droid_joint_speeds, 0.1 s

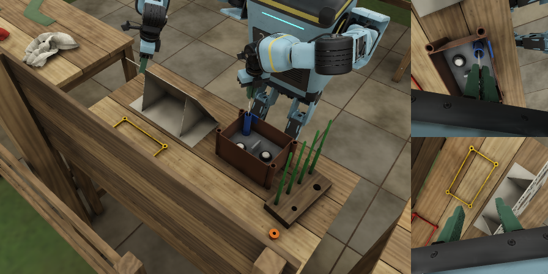R joints 124 56 -105 105 -96 91 -87, 495 -350 394, 21 -23 -95, -71 -70 1, 53. L joints 126 8 -113 124 100 -59 -13, 269 -4 284, -3 -4 -100, -85 52 1, 4. Torso joints 495. Base. Camera 1146 498 1195, -50 -42 -76, -64 77 0

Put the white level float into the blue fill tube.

[0.00, 0.00, 0.00, 0.00, 0.00, 0.00, 0.00, 0.52, -0.25, -0.17, -0.34, -0.10, -0.41, 0.24, 0.17, 1.00, 0.000, 0.000, 0.000, 0.00]
